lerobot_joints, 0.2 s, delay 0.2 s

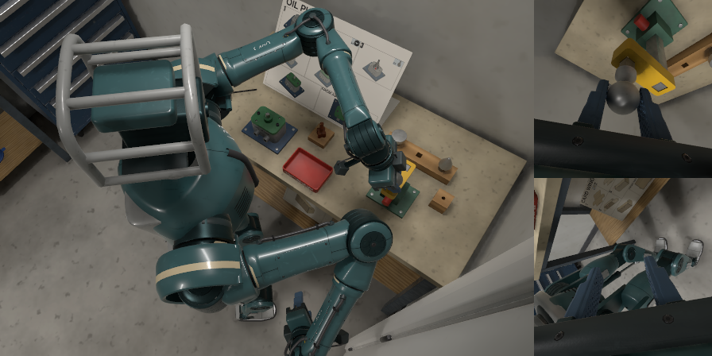R joints 91 -12 132 134 -79 -97 43, 223 -251 45, 9 65 -75, 23 -75 -62, 50. L joints 99 15 -90 101 -107 83 -109, 484 -27 233, 44 -9 -89, 28 96 3, 35. Torso joints 493. Base. Camera 212 -381 1100, -3 43 -90, 99 -13 -9
{"right_j1.pos": 90.6, "right_j2.pos": -11.9, "right_j3.pos": 132.0, "right_j4.pos": 133.7, "right_j5.pos": -79.4, "right_j6.pos": -96.6, "right_j7.pos": 43.0, "right_grip.pos": 46, "left_j1.pos": 98.6, "left_j2.pos": 15.0, "left_j3.pos": -90.1, "left_j4.pos": 100.8, "left_j5.pos": -107.0, "left_j6.pos": 83.2, "left_j7.pos": -109.3, "left_grip.pos": 32, "t1.pos": 493.0, "forward.pos": 0.0, "left.pos": 0.0, "turn_left.pos": 0.0}

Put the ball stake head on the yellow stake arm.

{"right_j1.pos": 90.5, "right_j2.pos": -11.9, "right_j3.pos": 132.0, "right_j4.pos": 133.7, "right_j5.pos": -79.4, "right_j6.pos": -96.6, "right_j7.pos": 42.9, "right_grip.pos": 46, "left_j1.pos": 97.0, "left_j2.pos": 15.2, "left_j3.pos": -91.6, "left_j4.pos": 101.6, "left_j5.pos": -109.5, "left_j6.pos": 81.8, "left_j7.pos": -108.0, "left_grip.pos": 0, "t1.pos": 493.1, "forward.pos": -0.2, "left.pos": -0.1, "turn_left.pos": 0.0}
